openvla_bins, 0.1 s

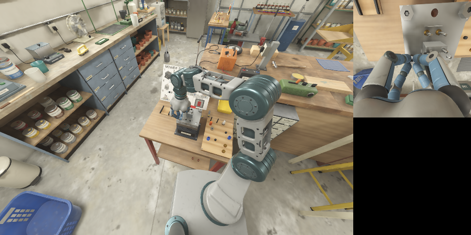R 20 -10 711, 0 61 79, 41 72 -55, 12, tips 0 -16 158, 15 0 157, 0 15 157, -15 0 157. Base. Camera 749, 0 -60 -80

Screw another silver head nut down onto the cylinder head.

128 130 130 128 131 132 19 128 128 128 128 128 128 128 128 128 128 128 128 128 128 128
